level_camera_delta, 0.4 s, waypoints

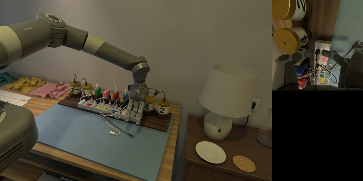R 41 527 825, 6 98 21, -34 22 -92, 23, tips 0 -24 157, 30 123 159, 0 22 160, -30 125 157. Base. Camera 627, 2 45 89, 100 -4 0

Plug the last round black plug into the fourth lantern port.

R507482497500500500499t500500500i500503497m500500500r500500500 B500500500
